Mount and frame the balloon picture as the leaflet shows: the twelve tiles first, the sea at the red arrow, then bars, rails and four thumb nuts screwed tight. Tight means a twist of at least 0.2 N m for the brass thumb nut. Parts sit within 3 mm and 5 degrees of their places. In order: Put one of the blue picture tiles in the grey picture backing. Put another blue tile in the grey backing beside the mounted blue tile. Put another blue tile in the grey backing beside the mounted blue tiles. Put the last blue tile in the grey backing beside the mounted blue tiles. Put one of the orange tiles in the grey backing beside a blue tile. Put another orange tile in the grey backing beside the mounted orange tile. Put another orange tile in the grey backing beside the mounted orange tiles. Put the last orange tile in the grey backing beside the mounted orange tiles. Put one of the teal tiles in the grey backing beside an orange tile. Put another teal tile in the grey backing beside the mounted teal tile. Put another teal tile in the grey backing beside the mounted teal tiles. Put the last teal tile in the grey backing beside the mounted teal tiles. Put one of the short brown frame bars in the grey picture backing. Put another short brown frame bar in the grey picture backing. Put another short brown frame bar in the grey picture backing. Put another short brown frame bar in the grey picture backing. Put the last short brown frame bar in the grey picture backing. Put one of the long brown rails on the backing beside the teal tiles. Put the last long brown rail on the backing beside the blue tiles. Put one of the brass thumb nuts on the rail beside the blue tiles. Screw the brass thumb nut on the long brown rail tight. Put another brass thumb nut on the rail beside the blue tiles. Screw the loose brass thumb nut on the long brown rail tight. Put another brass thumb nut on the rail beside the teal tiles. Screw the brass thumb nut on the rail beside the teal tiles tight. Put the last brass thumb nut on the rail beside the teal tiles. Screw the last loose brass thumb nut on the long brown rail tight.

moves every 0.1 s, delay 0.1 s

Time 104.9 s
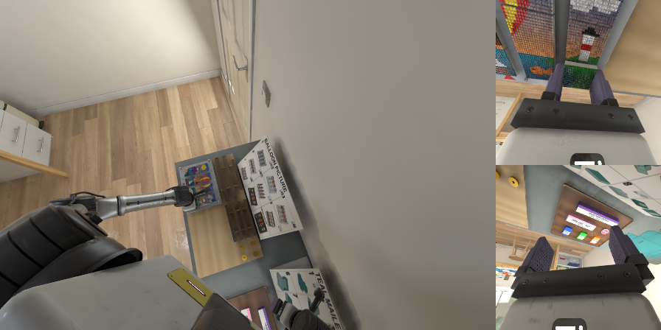C569 R531683188483598487579506439094e490635129 L430737287500600500529500404044e374636264

L501504501
L500503501
L500503500
L500503499
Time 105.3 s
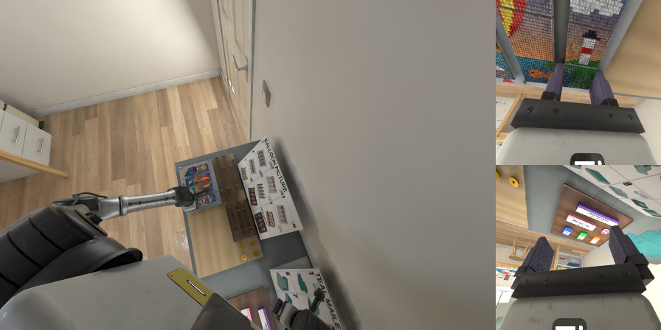C569 R531683188483598487579506439094e490635129 L430738288500600500529500404044e375637263

L500503500
hold
hold
L500500500
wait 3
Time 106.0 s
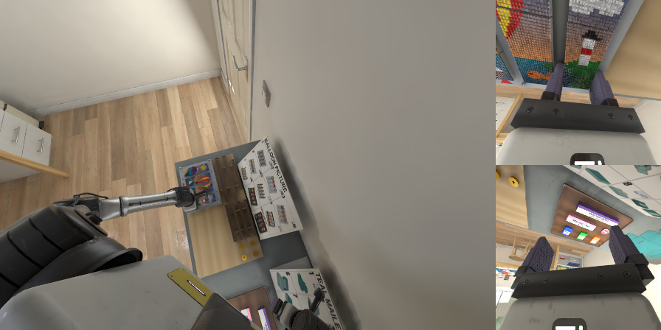C569 R531683188483598487579506439094e490635129 L430739288500600500529500404044e375637263

L500500500500500500514
L500500500500500500506
hold
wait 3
L500495500
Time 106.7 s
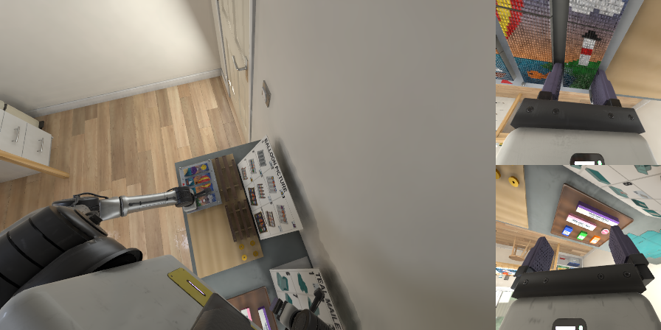C569 R531683188483598487579506439094e490635129 L430739288500600500529500404050e375637263

L501484500
L508474498500508500500
L525472492500526500500
L544478485500543500500
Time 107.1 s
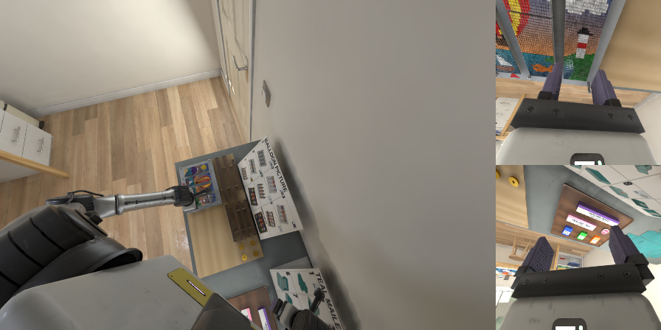C569 R531683188483598487579506439094e490635129 L434730286500600500514500401050e373634266

L555488482500553500500
L558496480500557500500
L557500480500557500500
L555501481500555500500
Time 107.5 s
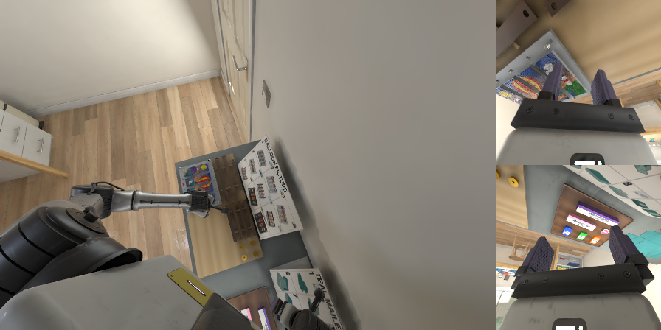C569 R531683188483598487579506439094e490635129 L457727278500600500441500420050e386641275

L550501483500550500500
L541503486500540500500
L527508491499527500500
L514509495499515500500
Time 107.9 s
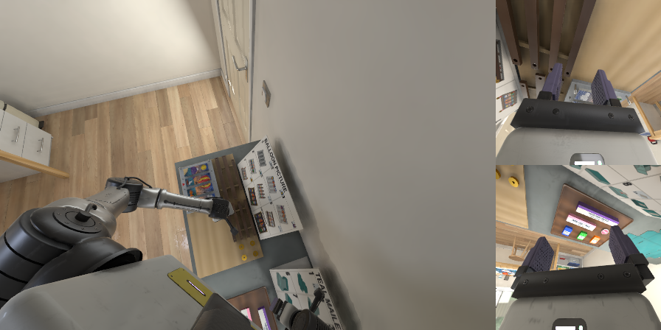C569 R531683188483598487579506439094e490635129 L474729272500600500406500466050e401646281

L505506498
hold
hold
hold
L500500500500500500473
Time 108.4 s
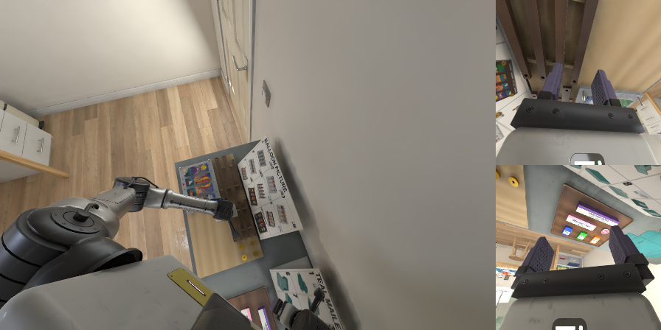C569 R531683188483598487579506439094e490635129 L475730272500600500404500471050e403647281

hold
hold
hold
hold
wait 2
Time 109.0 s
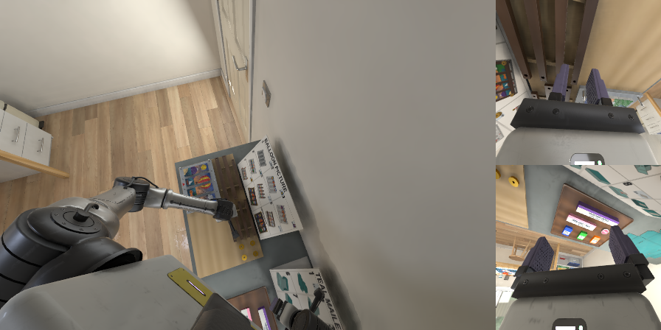C569 R531683188483598487579506439094e490635129 L475730272500600500404500471023e403647281

hold
L500501498
L502506493
L503511489
L504516488
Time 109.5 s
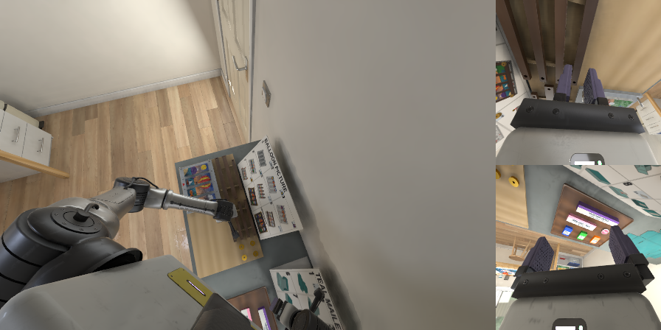C569 R531683188483598487579506439094e490635129 L476732270500600500404500471023e404648279

L503517491
L502515495
L500510499
L499505500
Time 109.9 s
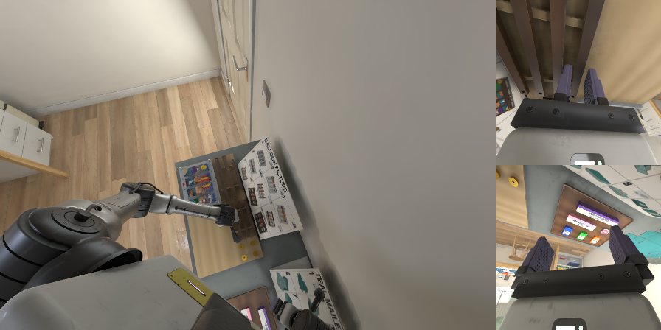C569 R531683188483598487579506439094e490635129 L477738267500600500404500471023e407651276

hold
hold
hold
L500500501500500500477
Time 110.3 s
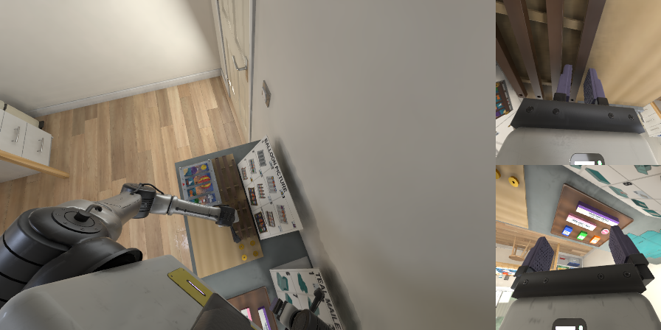C569 R531683188483598487579506439094e490635129 L477739267500600500404500471023e407651276

hold
hold
hold
hold
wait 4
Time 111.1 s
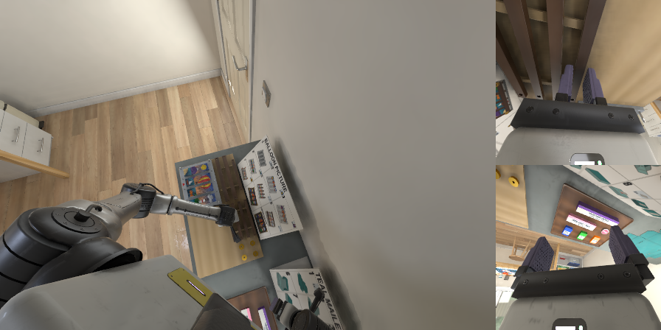C569 R531683188483598487579506439094e490635129 L477739267500600500404500471014e407651276

hold
L500495500
L500483500
L494473503500492500500
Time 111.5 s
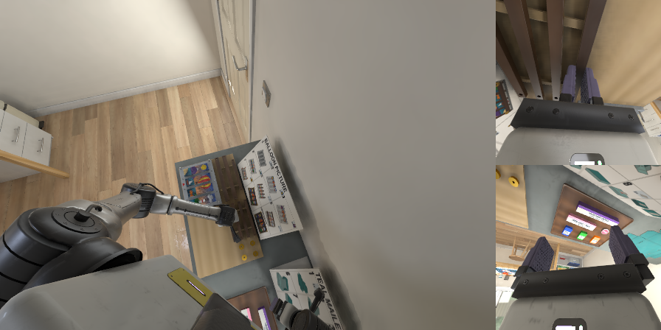C569 R531683188483598487579506439094e490635129 L477737267500600500404500471013e406650277

L479472509500474500500
L463478514500457500500
L454489517500447500500
L453497519500444500500
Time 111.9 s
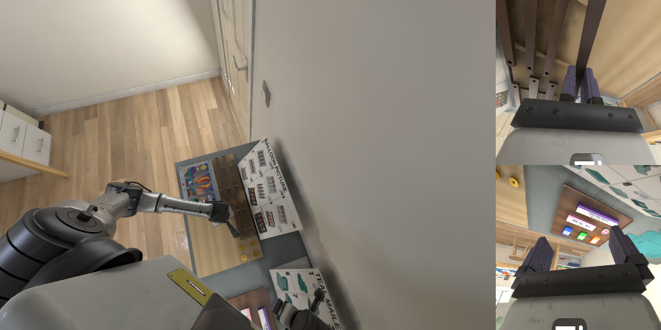C569 R531683188483598487579506439094e490635129 L467727271500600500425500434013e391645274

L453500520500443500500
L454500519500445500500e467486475
L458501517500451500500
L467503513500460501500
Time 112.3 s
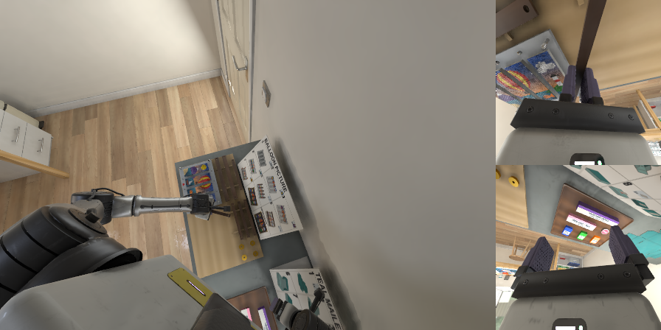C569 R531683188483598487579506439094e490635129 L448727279501600500494500400013e377639264

L478506510500473501500
L487507506501484500500
L495504502501493500500
L498501500
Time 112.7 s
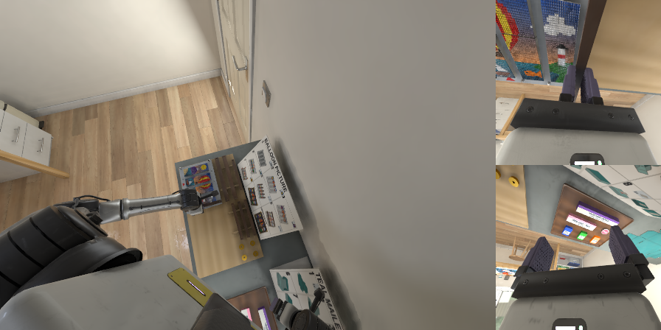C569 R531683188483598487579506439094e490635129 L440729283500600500529500404013e375638261

hold
L500500500
L500501499
L500502500
